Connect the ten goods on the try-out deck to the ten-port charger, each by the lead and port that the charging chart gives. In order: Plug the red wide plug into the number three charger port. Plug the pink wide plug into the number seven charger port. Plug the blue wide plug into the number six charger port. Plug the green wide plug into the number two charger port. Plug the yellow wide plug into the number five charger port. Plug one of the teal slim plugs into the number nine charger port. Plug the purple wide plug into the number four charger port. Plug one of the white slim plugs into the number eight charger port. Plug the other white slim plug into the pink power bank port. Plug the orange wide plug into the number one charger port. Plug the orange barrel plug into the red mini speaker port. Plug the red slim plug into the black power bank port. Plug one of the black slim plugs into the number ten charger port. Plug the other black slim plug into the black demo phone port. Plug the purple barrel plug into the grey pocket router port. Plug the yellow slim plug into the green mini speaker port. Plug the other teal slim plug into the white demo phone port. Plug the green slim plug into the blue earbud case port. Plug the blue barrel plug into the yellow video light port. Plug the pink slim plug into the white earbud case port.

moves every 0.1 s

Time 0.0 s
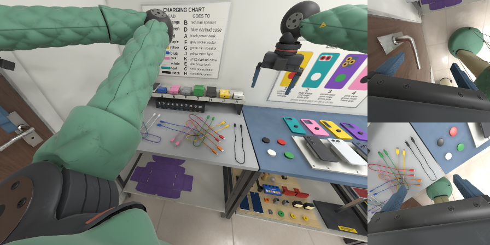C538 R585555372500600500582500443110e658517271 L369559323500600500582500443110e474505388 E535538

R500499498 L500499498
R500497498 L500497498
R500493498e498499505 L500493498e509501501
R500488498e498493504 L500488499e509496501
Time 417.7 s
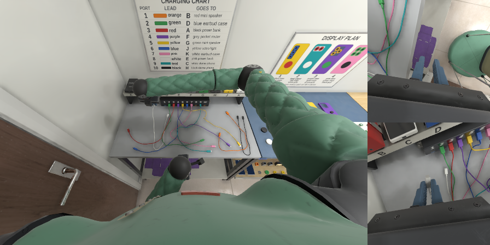C555 R451649393505591540599500488011e574587374 L503679303513594530506530405021e426681197 E491554

R489457489496504501500e488486505
R491458490496505501500e488486505
R491457489495504500500e487486505
R490457489495504500500e487485505
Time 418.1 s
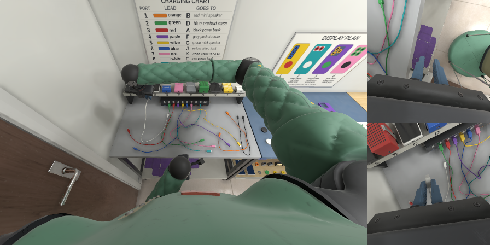C555 R447631389506594534598500482011e569581376 L503678303513594530506530405021e426681197 E491554

R490457489496504501500
R491457489497504501500e488473506
R491457489497503501500e489462507
R491455489497503501500e489453507
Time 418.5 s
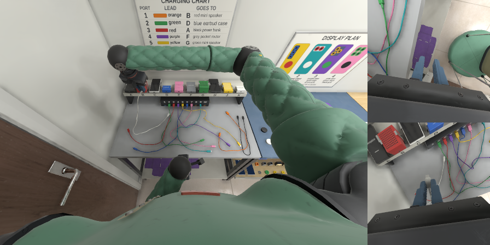C555 R443613384507595529597500477011e564569378 L504679303513594530506530405021e426681197 E491554

R491458489e488456505
R491458489499501500500e490451504
R492462490e491454502 Le501502505
R495469492e493469500
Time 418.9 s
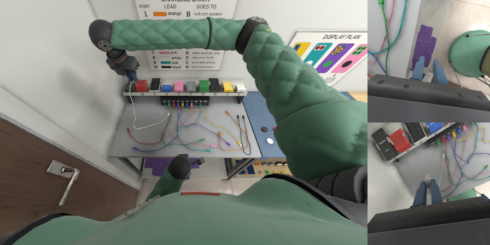C555 R440595380507596527597500475011e560547380 L504677303513594530506530405021e427681198 E491554

R497480495
R500495497
hold
hold
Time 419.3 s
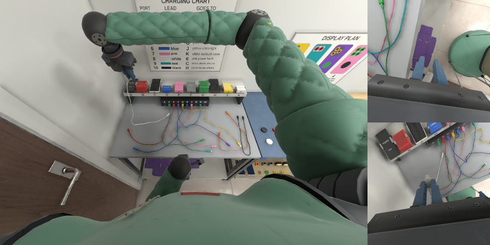C555 R439592379507596527597500475011e559544380 L504679303513594530506530405021e426681198 E491554

hold
hold
hold
R501499498
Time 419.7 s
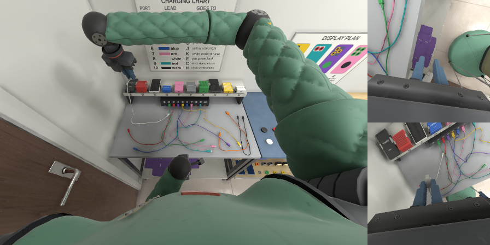C555 R439592379507596527597500475011e559545380 L504679303513594530506530405021e426681197 E491554

hold
hold
R501498499
hold
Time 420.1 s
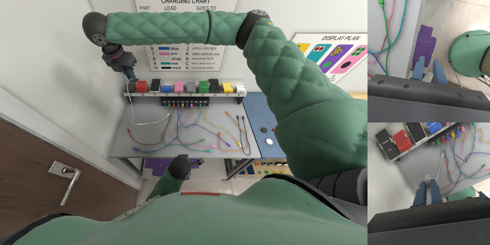C555 R439592379507596527597500475011e559545380 L504679303513594530506530405021e426681197 E491554

R499489497
R496473494e494472498
R494457491e494457497
R493447488e492456495
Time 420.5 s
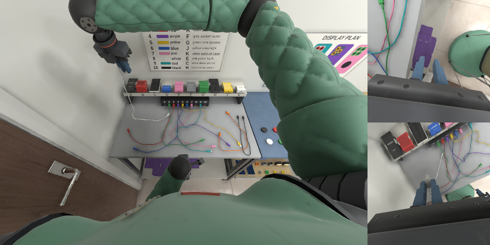C555 R437580376507596527597500475011e558535379 L504679303513594530506530405021e426682197 E491554

R501449485499502500500e499449492
R516459482499505500500e512458492
R531477483500507500500e526480496
R541507485500508500500e533505500
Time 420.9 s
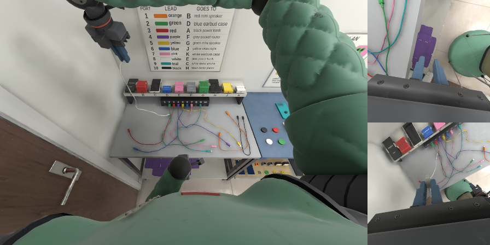C555 R445567370509596527595500468011e562518377 L504679303513594530506530405021e427681198 E491554

R544528489500509500500e534516501
R541537492500509500500
R539541493500508499500
R536540494501507499500
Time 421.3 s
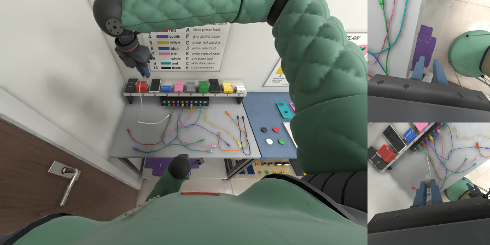C555 R462583367512596526590500457011e576525377 L503678303513594530506530405021e426681197 E491554

R536540496501506499500
R537540499502505499500e532523497
R539540502502504498500e533519495
R540537505503502498500
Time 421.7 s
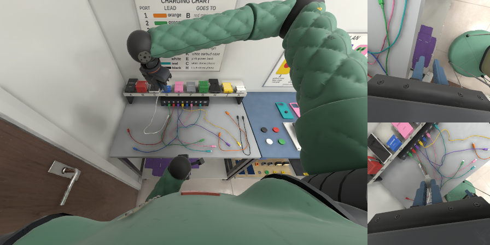C555 R478600368516595528587500450011e590533376 L503678303513594530506530405021e426681198 E491554

R540537508503500498500
R539535510503500498500
R539536513503499498500e536518489
R537535514504498498500e535517488
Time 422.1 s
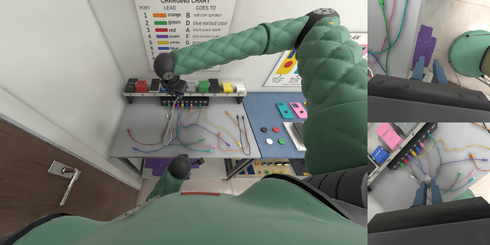C555 R495617373518593532588500452011e606542372 L503678303513594530506530405021e426681198 E491554

R536535517504495498500e534515486 Le500499503
R534536521503490498500e538523484
R532534525503486498500e538523481 Le501500504
R531537527504484499500e537521480
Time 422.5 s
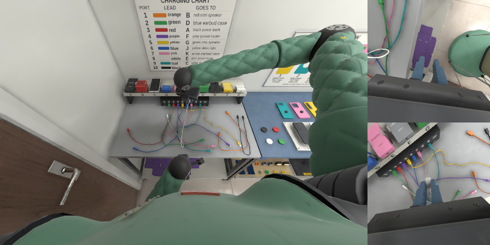C555 R510632383515591539594499466011e621550365 L503678303513594530506530405021e425681198 E491554

R528535530504484499500e532512482
R526537531503484499500e527513483
R520537532503484500500e521513486
R514536535502485500500e512513491
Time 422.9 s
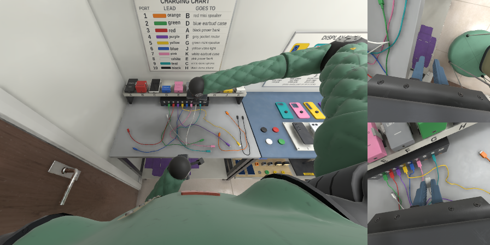C555 R520649398505589545599500489011e632555358 L503679303513594530506530405021e425681198 E491554

R508539535501488500500e503515497
R504542532501491500500e495517502
R501544526501494501500e491520504
R499545520e486523506
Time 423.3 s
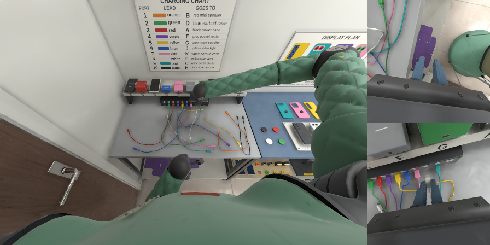C555 R522668411500589546600500500011e632562358 L503678303513594530506530405021e425681198 E491554

R499540514e487523505
R498530508e489519504
R498518503e492512503
R499507501
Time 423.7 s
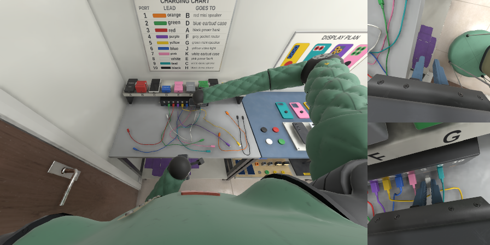C555 R522680414500589546600500501011e628570359 L503679303513594530506530405021e425681197 E491554

hold
R499498499
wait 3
R498498500
hold
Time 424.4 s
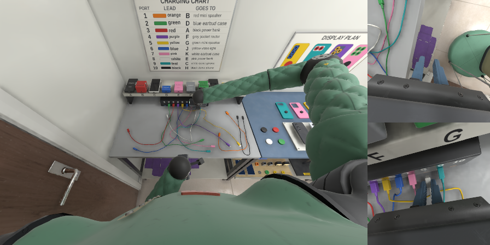C555 R522680414499589546600500500011e627570359 L503679303513594530506530405021e425681198 E491554

R498498499
hold
hold
R499498502
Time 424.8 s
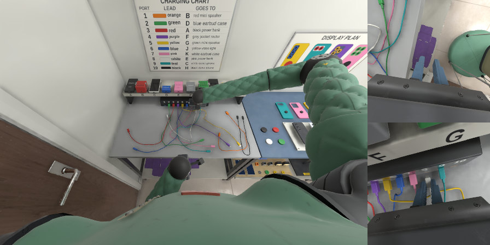C555 R521680415500589546600500500011e627570360 L503679303513594530506530405021e425681198 E491554

R499498506499500499500
R500498507
R499498506
R499499506
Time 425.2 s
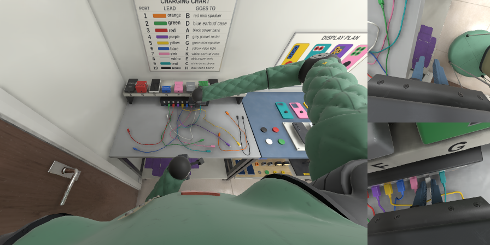C555 R521680417500590544600499500011e626570360 L503679303513594530506530405021e425681198 E491554

R499499507
R500499508
R500499509
hold
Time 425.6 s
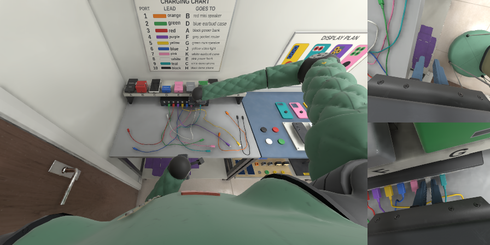C554 R521680419500590544600499500011e626570361 L503679304513594530506530405021e425681198 E491554

hold
R499499502
R499499499
R499499498
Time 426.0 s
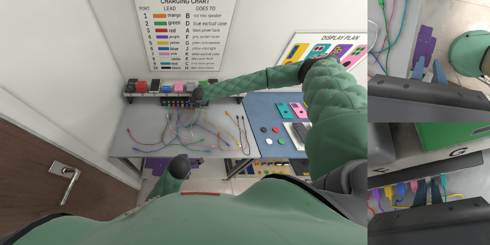C555 R521680418500589545600499500011e626570361 L503679304513594530506530405021e425681198 E491554

hold
hold
hold
hold
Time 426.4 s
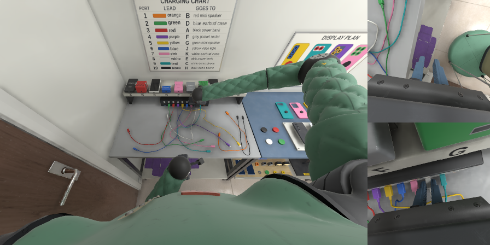C555 R521680418500589545600499500011e626570360 L503679303513594530506530405021e425681198 E491554

hold
hold
R499498499500499500510
hold
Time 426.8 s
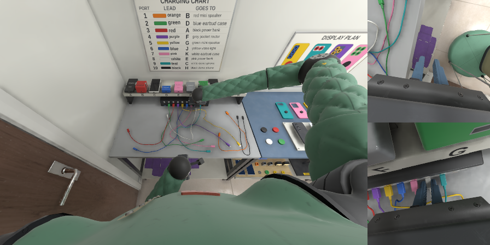C555 R521680418500589545600500501020e626570360 L503679303513594530506530405021e425681197 E491554

hold
hold
R500498498
R500491491e501496500
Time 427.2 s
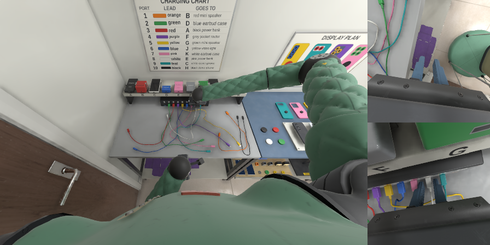C555 R521680418500589545600500501021e626570360 L503679303513594530506530405021e425681197 E491554

R499480482e506490498
R497472469e510488496
R496473457499498500500e512490494
R481479459499496500500e498495502
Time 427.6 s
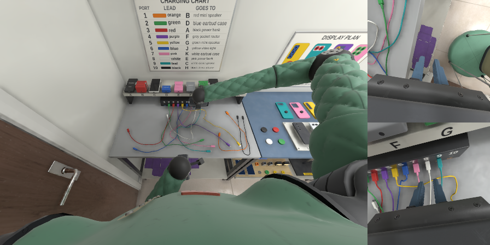C555 R520670404499589545600500503021e631565358 L503678303513594530506530405021e425681198 E491554

R461489471499495500500e476503514
R446498482498494500500e458506523
R441501489498494499500e454508524
R442501491499494499500e452509522
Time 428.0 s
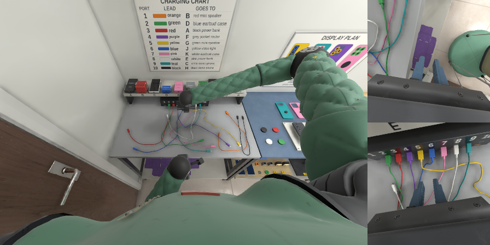C555 R498669397496590543599499512021e617566366 L503679303513594530506530405021e425681198 E491554

R444501491499494500500e453509519
R446501492499494500500e453508517
R447504492499494500500e453509515
R458509494499496500500e461512510
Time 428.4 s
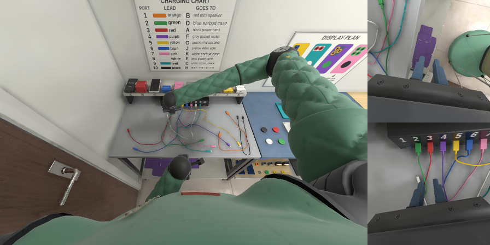C555 R476671394492591541598499520021e597570373 L503678303513594530506530405021e426681198 E491554

R470513496e471512506
R485512498500499501500
hold
R500499499500499500500
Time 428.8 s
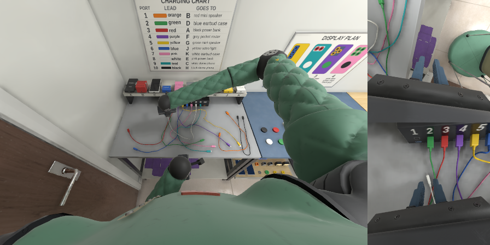C555 R471675393491591540598500521021e590573374 L503679303513594530506530405021e426681197 E491554

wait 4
R500499499
hold
hold
hold
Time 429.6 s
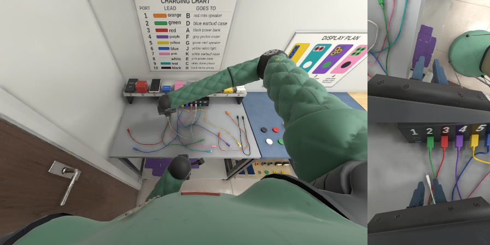C555 R471675393491591540598500522021e590573374 L503679303513594530506530405021e426681198 E491554

R498507502498499500497
R497515505496498499500
R497518505496498499500
R498516502
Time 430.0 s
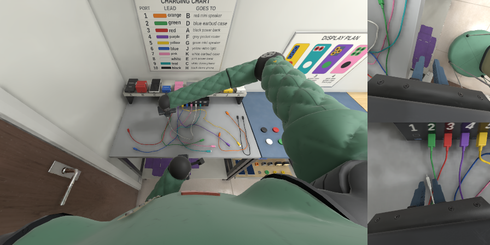C555 R470680395491593536597500524018e588576374 L503679303513594530506530405021e426681198 E491554

R499513499499499500500
R500509498e496504500
R500503499
hold
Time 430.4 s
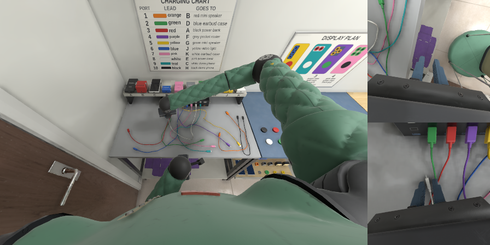C555 R470685395491593535597500525018e587578374 L503679303513594530506530405021e426681198 E491554

hold
R500500499500500500482
hold
hold
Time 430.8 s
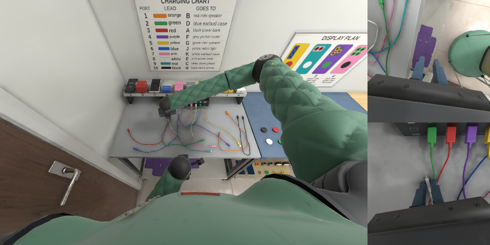C555 R470685396491593535597500525007e587578374 L503679303513594530506530405021e426681198 E491554

hold
hold
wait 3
R500484499495500504500
R501469499489501509500
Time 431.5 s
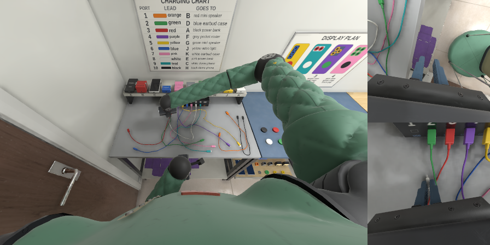C555 R470681395488594531597505524007e590577374 L503679303513594530506530405021e426681197 E491554

R507465501481501517500
R511469502474500524500e553499483
R514473504474499529500e558510476
R514475505479499531500e554523471
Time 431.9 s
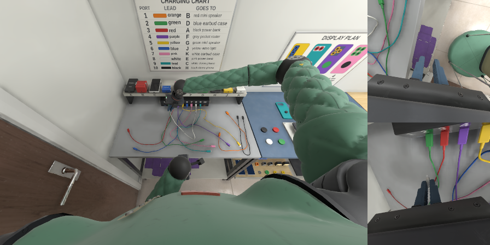C555 R474668397455590498588544516007e610575367 L503679303513594530506530405021e425681198 E491554

R515479506485500533500e552535465
R514481506491502533500e547543461
R514483506496505531500e540542461
R512486505500508526500e532539463
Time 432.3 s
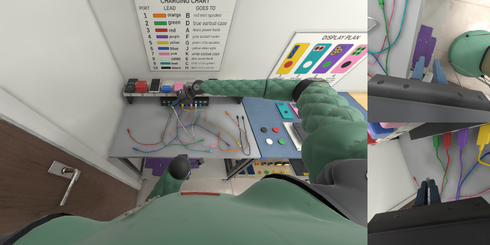C555 R480661400421561492560579506007e630590352 L503679303513594530506530405021e425681197 E491554

R510488504502510522500e525539464
R508490503503510521500e520543463
R508490504503511519500e516544462
R508491505503512517500e511544463
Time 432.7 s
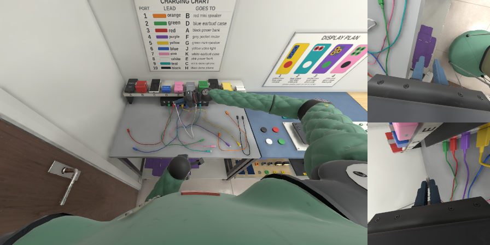C555 R484657402407536507537593502007e639605338 L503679303513594530506530405021e425681198 E491554

R507491505502512515500
R507492505502512515500
R507491505503513515500
R507492511502514515500
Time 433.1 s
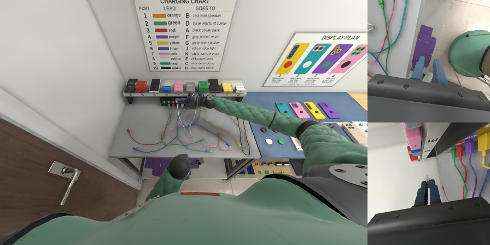C555 R488654405404516524516599500007e642622323 L503679303513594530506530405021e425681198 E491554

R507492519502516516500e480558458
R507494524501515515500e474554463
R504497524501510509500e475537480
R501498521e480520496
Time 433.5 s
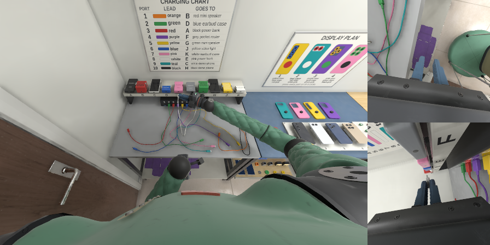C554 R490652416408500540500600500007e634641310 L503679304513594530506530405021e425681198 E491554

R499499512e489508502
Re495503501
hold
hold
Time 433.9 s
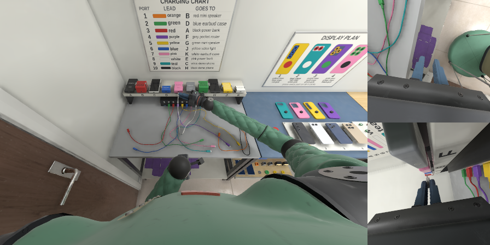C555 R490652418408500540500600500007e632643310 L503679304513594530506530405021e425681198 E491554

hold
hold
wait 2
R498499502500499500500
R498499506
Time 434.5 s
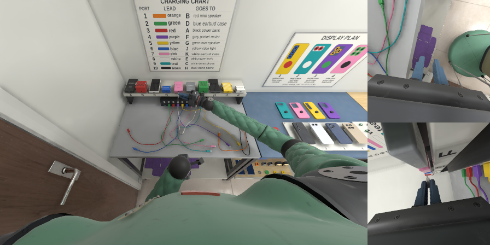C555 R490652418408500540500600500007e632643310 L503679304513594530506530405021e425681198 E491554

R499499507
R499498506
R500498504
hold
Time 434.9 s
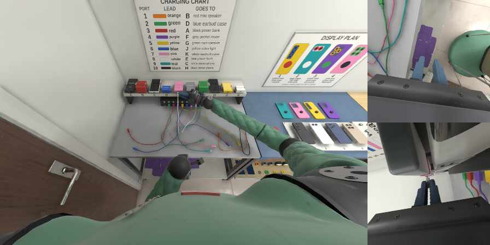C554 R490652420408500539500600500007e630643312 L503679304513594530506530405021e425681198 E491554

hold
R500499504
R500499506
R500499508
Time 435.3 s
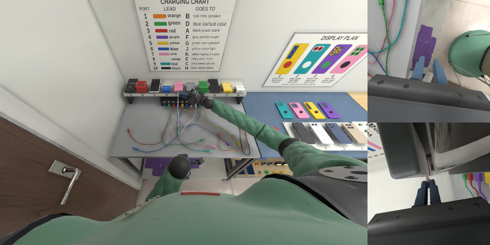C554 R490652421407499538499600500007e630643312 L503679304513594530506530405021e425681199 E491554

R499498509
hold
hold
R499499502
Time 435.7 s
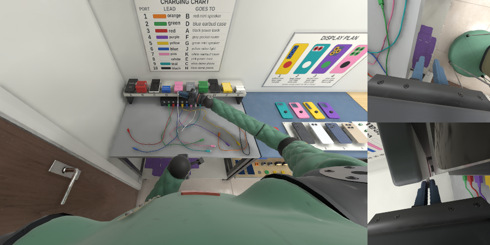C554 R490652422407500538500600500007e629643313 L503679304513594530506530405021e425681199 E491554

R499499499
hold
hold
R499498499
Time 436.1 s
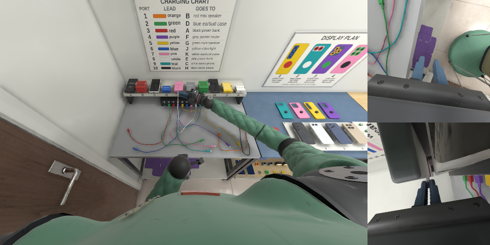C555 R490652422408499539499600500007e629643312 L503679304513594530506530405021e425681198 E491554

hold
R499498499500500499510
hold
hold
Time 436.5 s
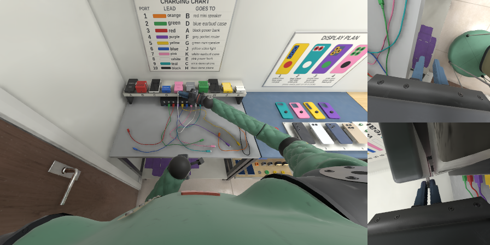C555 R490652421408500539500600500016e630642312 L503679304513594530506530405021e425681198 E491554

hold
R502498497
R514497492
R525491488
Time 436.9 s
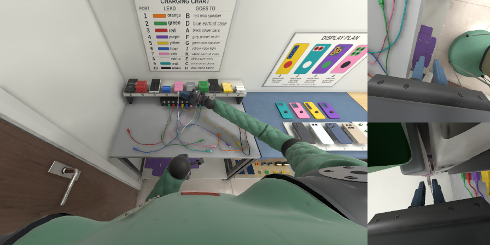C555 R494652420408500539500600500017e632642310 L503679303513594530506530405021e425681198 E491554

R522471489
R512453489500500500508e528467510
R505449480500497497500
R507462467500493493500
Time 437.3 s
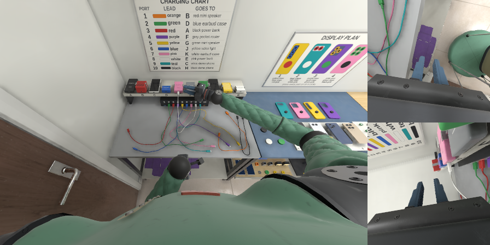C555 R499635413407503537503600500025e645628313 L503679304513594530506530405021e425681198 E491554

R523486468500486487500
R541507475499479481500
R551520485497475476500e523454507
R553525491496474473500
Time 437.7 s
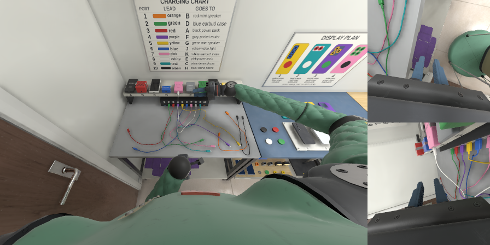C554 R516638404405531508531595503025e660604315 L502679304513594530506530405021e424681198 E491554

R553526495496475469500
R554526496497478467500
R555526496501483465500
R554525495506489466500
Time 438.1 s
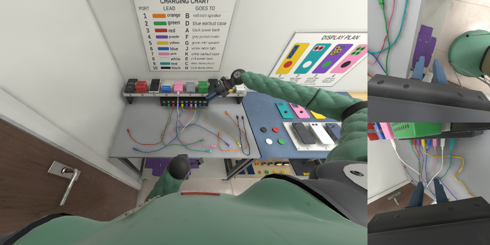C555 R539650402431570485569571516025e663590320 L502679303513594530506530405021e424681197 E491554

R554524495512494468500e511473498
R554526496518497470500
R554526496524499474500
R554527496527499478500
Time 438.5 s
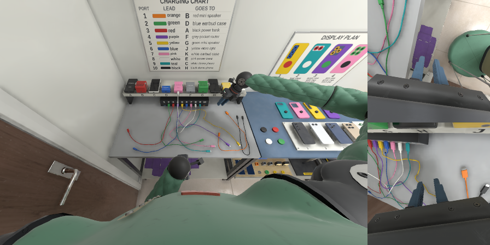C555 R562661401464593508589532533025e670580315 L502679303513594530506530405021e424681198 E491554

R552526496528499482500
R547526496526498486500
R534526496521497491500
R520524497515498494500
